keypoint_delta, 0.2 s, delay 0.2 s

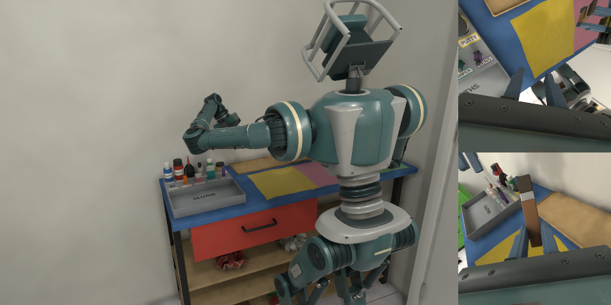R 201 555 1381, -90 40 17, 22 9 97, 21. L 11 478 1307, 47 88 -7, 84 -48 -26, 35. Base. Camera 685, -2 37 93, 100 6 0

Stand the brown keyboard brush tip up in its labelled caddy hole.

R442515467494477476480471469 L525501508522481521516495501 B500500500
